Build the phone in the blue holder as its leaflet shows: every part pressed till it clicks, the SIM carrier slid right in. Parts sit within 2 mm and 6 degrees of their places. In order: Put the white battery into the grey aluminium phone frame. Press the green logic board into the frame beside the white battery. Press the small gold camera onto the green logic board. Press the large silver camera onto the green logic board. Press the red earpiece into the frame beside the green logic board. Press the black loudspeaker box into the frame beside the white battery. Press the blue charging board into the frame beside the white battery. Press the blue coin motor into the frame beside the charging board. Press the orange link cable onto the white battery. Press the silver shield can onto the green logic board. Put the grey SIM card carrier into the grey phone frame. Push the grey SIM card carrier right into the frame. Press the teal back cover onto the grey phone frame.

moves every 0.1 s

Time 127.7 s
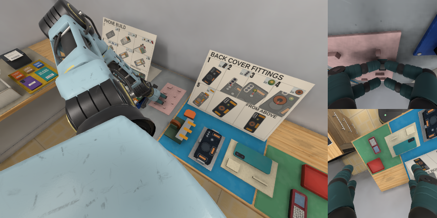C555 R627574263500600500446500584112t519434631i519566631m481566631r481434631e603534192 L493654378535582545421500561005t519510609i519490609m481490609r481510609e438541342 E558555

Lt500495500i500505500m500505500r500495500
Lt500500499i500500499m500505500r500495500
Lt500498498i500502498m500501499r500499499
Lt500497497i500505496m500502497r500498498
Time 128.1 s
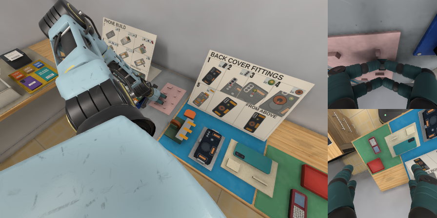C555 R627574263500600500446500584112t519434631i519566631m481566631r481434631e603534192 L493653378535582545421500561004t519510609i519489610m481493610r481507610e438541342 E558555

hold
hold
hold
L499495499
L499491499
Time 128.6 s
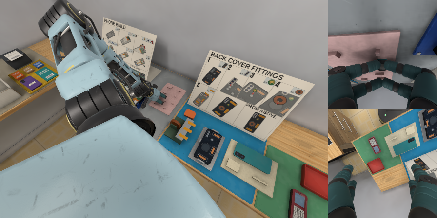C555 R627574263500600500446500584112t519434631i519566631m481566631r481434631e603534192 L493653378534582545421500561004t519510609i519489610m481494608r481507608e438541342 E558555

L499485498500504500500
L498481498500510500500
L496481499499519501500
L495484499499528501500
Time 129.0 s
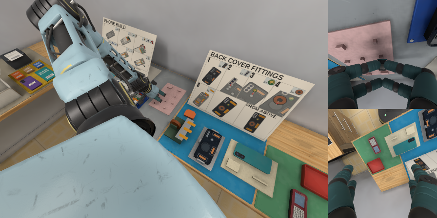C555 R627574263500600500446500584112t519434631i519566631m481566631r481434631e603534192 L492647378540583539431500572004t519510609i519489610m481494608r481507608e437535340 E558555

L493489499498536502500
L490493498498540503500
L489495498499542504500
L490497498499543504500
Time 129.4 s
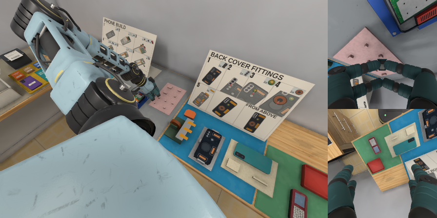C555 R627574263500600500446500584112t519434631i519566631m481566631r481434631e603534192 L490645377550585515473500596004t519510609i519489610m481494608r481507608e429537335 E558555

L493497498499543503500
L494498498499543503500
L494498498500543503500
L493499498501543504500
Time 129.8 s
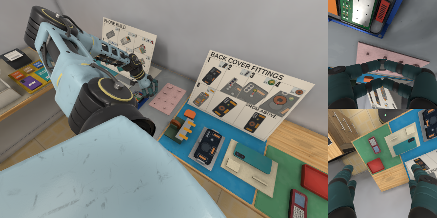C555 R627574263500600500446500584112t519434631i519566631m481566631r481434631e603534192 L487644376547587487526500597004t519510609i519489610m481494608r481507608e429543336 E558555

L493499497501543504500
L493499497502543503500
L494499497502543503500
L494499497503543503500
